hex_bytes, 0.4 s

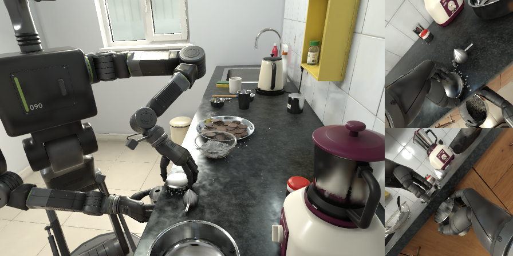R -138 556 655, 84 9 54, 54 0 -84, 68, tips 16 5 124, 21 88 125, 4 89 125, -12 89 121, -28 89 109. L -76 482 641, 0 100 0, -94 0 34, 72, tips 14 -2 124, 22 -89 125, 4 -89 125, -13 -82 121, -28 -84 109. Camera 1410, -3 42 91, 100 6 0

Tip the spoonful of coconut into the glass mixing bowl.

80080080080080080072B7F17FD7F580080080080080080080080080080080080084E99880280980680167E800800800800800800800800800800800800800800800
